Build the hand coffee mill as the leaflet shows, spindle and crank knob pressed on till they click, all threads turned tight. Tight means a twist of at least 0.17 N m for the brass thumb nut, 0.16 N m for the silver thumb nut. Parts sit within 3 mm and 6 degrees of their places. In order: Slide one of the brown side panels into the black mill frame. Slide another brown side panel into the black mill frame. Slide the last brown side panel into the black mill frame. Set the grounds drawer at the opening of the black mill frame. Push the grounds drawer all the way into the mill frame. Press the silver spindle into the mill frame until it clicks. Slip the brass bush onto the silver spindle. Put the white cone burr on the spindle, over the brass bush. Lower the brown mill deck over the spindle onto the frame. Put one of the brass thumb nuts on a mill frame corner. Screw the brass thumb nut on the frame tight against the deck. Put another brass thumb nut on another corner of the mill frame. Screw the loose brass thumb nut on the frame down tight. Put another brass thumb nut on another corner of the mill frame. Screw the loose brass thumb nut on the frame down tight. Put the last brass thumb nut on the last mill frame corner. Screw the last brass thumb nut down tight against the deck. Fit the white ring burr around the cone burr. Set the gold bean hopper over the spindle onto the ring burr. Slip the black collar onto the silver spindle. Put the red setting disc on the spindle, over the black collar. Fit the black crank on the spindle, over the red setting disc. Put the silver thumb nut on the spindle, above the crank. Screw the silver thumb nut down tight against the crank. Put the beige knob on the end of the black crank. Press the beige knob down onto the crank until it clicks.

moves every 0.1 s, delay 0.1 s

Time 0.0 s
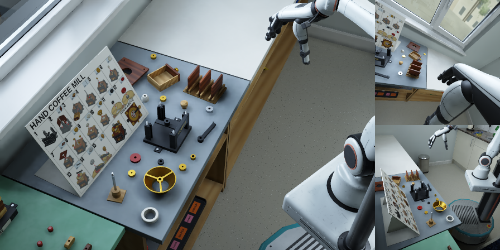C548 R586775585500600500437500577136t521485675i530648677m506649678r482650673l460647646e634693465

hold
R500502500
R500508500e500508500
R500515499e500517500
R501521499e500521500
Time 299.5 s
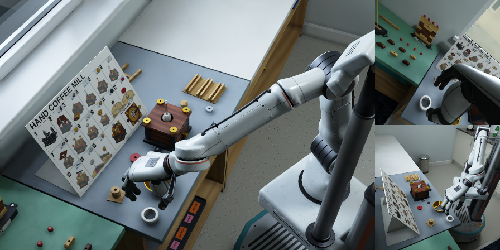C548 R474822466500600500409500541069t521521676i534612678m509612678r486557594l470555585e596722494

R500502501
R501500501500500500500
R501500501
hold
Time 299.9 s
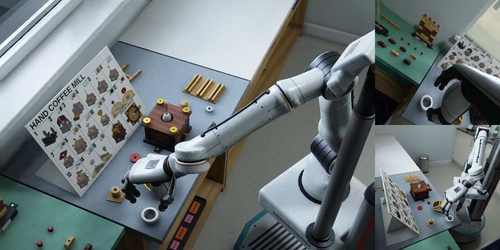C548 R474823466500600500409500541069t521521676i534612678m509612678r486557594l470555585e596722494

hold
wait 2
R501505500
R501512500
R502522500
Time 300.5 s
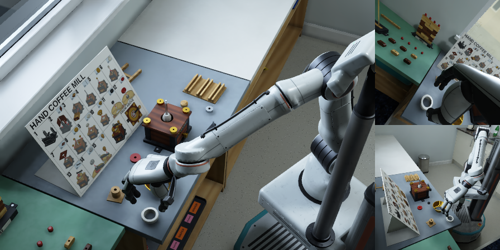C548 R474826466500600500409500541069t521521676i534612678m509612678r486557594l470555585e595723494

R503528500
R502527500
R501522500
R500514500
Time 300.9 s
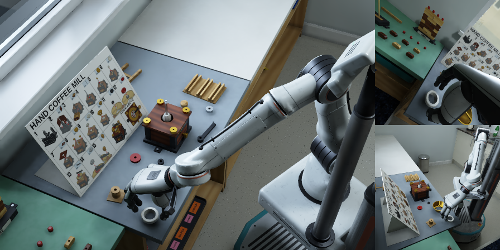C548 R475837466500600500409500541069t521521676i534612678m509612678r486557594l470555585e591724492

R501510501
R501504501
hold
hold
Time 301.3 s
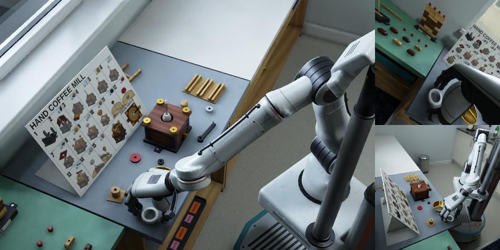C548 R475840466500600500409500541069t521521676i534612678m509612678r486557594l470555585e590724492

Rt500503500i500498500m500498500
Rt500506500i500495500m500495500
hold
Rt500504500i500495500m500495500
Rt500504500i500496500m500495500
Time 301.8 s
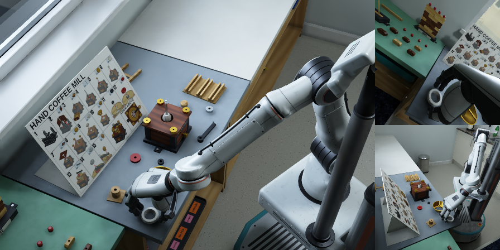C548 R475840466500600500409500541058t521527676i534606678m509606678r486557594l470555585e590724492

Ri500496500m500495500
Rt500504500i500496500m500496500
Rt500504500i500496500m500495500
Rt500504500i500496500m500495500
